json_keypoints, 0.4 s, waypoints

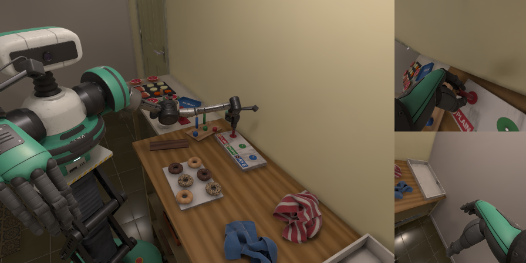R 448 -262 537, 0 0 -100, 100 0 0, 96, tips 15 -12 123, 21 106 124, 4 106 125, -13 107 122, -28 104 102. L 338 754 92, -1 1 -100, 46 -89 -2, 14, tips 15 -32 124, 24 -60 126, 6 -61 126, -10 -40 66, -21 -39 60. Base. Camera 785 -367 841, -44 71 -55, 85 53 0
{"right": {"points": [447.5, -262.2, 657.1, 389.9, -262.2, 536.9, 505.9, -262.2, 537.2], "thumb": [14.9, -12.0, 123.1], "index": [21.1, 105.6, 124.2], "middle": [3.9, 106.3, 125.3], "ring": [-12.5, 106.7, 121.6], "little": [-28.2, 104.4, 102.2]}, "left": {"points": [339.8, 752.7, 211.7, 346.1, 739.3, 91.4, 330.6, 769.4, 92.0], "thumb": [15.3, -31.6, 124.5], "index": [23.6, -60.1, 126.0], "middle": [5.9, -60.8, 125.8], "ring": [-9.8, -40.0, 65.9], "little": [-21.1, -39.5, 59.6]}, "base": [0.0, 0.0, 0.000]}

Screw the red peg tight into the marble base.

{"right": {"points": [447.2, -262.3, 657.1, 389.6, -262.3, 537.0, 505.6, -262.3, 537.3]}, "left": {"points": [340.0, 752.2, 211.3, 341.9, 744.7, 91.1, 335.7, 763.7, 91.5], "thumb": [15.9, -43.6, 121.3], "index": [22.9, -52.2, 123.9], "middle": [5.9, -54.3, 123.2], "ring": [-9.8, -40.0, 63.9], "little": [-21.1, -39.5, 57.6]}}
